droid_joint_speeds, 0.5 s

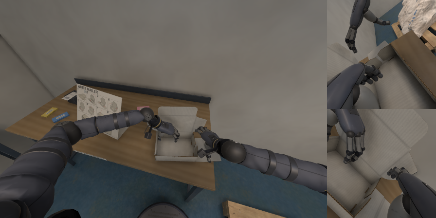R joints 52 60 -81 131 20 -64 68, 445 -172 929, 10 2 -99, 96 26 10, 96, tips 15 -36 106, 21 129 107, 4 130 109, -12 131 104, -30 123 86. L joints 63 33 -83 95 86 -51 -32, 478 16 903, -1 -2 -100, -6 100 -2, 78, tips 15 -1 124, 21 -93 125, 4 -94 125, -13 -94 122, -27 -95 107. Torso joints 764. Base. Head 6 43. Camera 132 5 1480, 72 7 -69, 10 -100 0

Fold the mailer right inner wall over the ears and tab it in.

[0.56, 0.32, -0.42, -0.45, 1.58, 1.03, -2.02, 0.00, 0.000, 0.000, 0.000, 0.000, 0.000, 0.000, 0.000, 0.000, 0.000, 0.000, 0.000, 0.000, 0.000, 0.000, 0.000, -0.19, -0.20, -0.07, -0.35, -0.11, 0.14, -0.17, 0.18, 0.000, 0.000, 0.000, 0.000, 0.000, 0.000, 0.000, 0.000, 0.000, 0.000, 0.000, 0.000, 0.000, 0.000, 0.000, -0.001, 0.000, 0.000, 0.000, 0.00, 0.00]
